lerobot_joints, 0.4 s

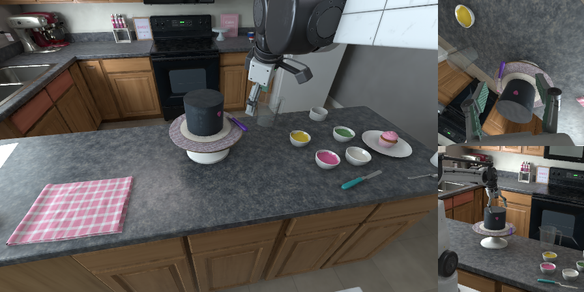R joints -1 -9 100 -6 67 -49, 562 -13 344, 38 -9 -92, -71 61 -36, 86. Torso joints 342. Base. Camera 64 186 614, 75 -13 -65, -17 -99 0
{"j1.pos": -1.2, "j2.pos": -9.1, "j3.pos": 100.1, "j4.pos": -6.2, "j5.pos": 67.5, "j6.pos": -48.5, "grip.pos": 68, "t1.pos": 342.5, "forward.pos": 0.0, "left.pos": 0.0, "turn_left.pos": 0.0}

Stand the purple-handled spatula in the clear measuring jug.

{"j1.pos": 4.5, "j2.pos": 4.7, "j3.pos": 109.8, "j4.pos": 6.4, "j5.pos": 68.4, "j6.pos": -41.3, "grip.pos": 43, "t1.pos": 342.4, "forward.pos": 0.0, "left.pos": 0.1, "turn_left.pos": 0.0}
